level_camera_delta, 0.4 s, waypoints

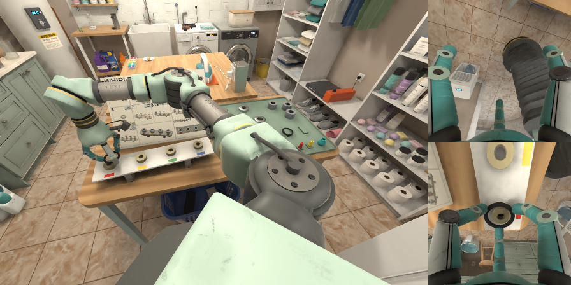R -359 451 379, 1 100 0, -23 0 -97, 47, tips 0 -32 146, 27 16 146, -28 15 146. L -437 296 75, 0 100 0, 51 0 86, 142, tips 0 82 147, 71 -41 147, -71 -41 147. Base. Head -59 45. Camera 557, 0 71 71, 100 0 0

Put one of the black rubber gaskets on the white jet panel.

R485508493500500501485t500513496i485490494m516491494 L501500500500500500500 B500500500
